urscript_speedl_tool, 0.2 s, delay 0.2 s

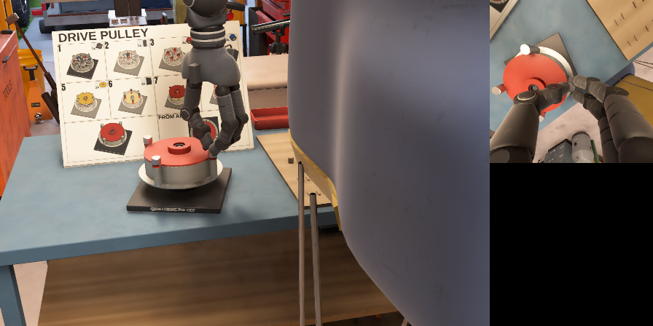R -66 412 1000, 1 100 0, 83 -1 -56, 4, tips 0 -14 177, 15 13 178, -15 13 178. Camera 534, -1 42 91, 100 2 0

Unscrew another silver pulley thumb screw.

speedl(in_tool([-0.003, 0.013, -0.003, -0.04, 0.01, 1.85]), a=5)
rq_move(248)
set_thumb([0.000, 0.000, 0.000])
set_index([0.000, 0.000, 0.000])
set_middle([0.000, 0.000, 0.000])
